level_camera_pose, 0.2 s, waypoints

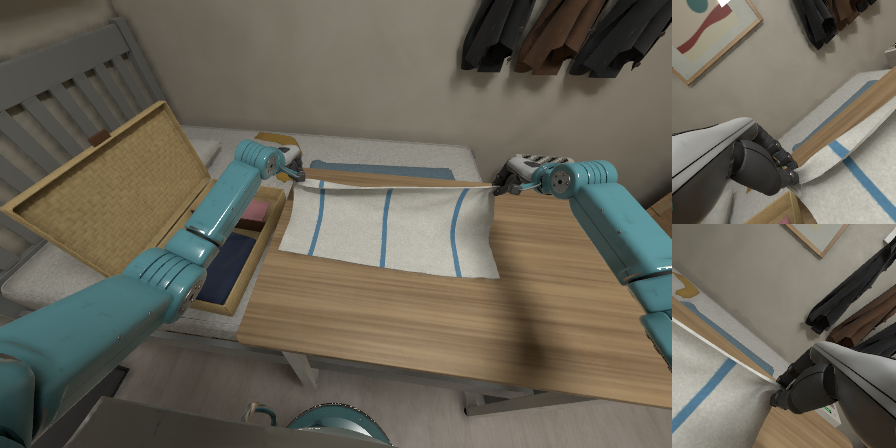R 434 454 503, -3 96 26, 14 -26 96, 0, tips 15 40 125, 21 52 126, 2 47 124. L -112 468 579, 11 96 25, -15 27 -95, 0, tips 15 -37 125, 22 -50 126, 3 -47 123. Base. Head 8 50. Camera 833, 0 77 64, 100 0 0
R609613376497596526514474596000t500500500i500500500m500500500 L472617395511596525485527405000t500500500i500500500m500500500 B500500500 E500500

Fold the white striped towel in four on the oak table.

R610617379497596527515473595000t505539479i497472486m503490494 L472621397512594531485533407000t505461480i495527485m502507495 E498500
